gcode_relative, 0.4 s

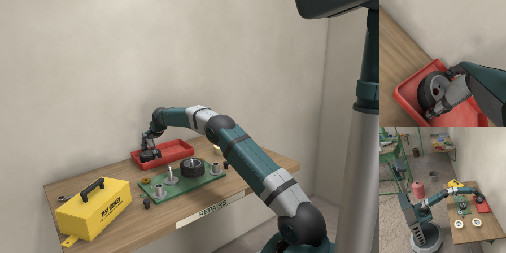R 784 -221 888, 0 0 -100, 95 -31 0, 96, tips 15 -7 124, 20 104 124, 4 103 126. Base. Camera -68 630 1434, 55 -76 -34, -82 -56 -7

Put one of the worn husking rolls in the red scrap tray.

G91 G1 X-0.3 Y0.6 Z-1.5 A0.0 B0.0 C0.0 S94.8
M100 (thumb) -0.4 -27.2 -3.3
M100 (index) 1.1 15.4 -3.1
M100 (middle) -0.8 11.6 -0.7
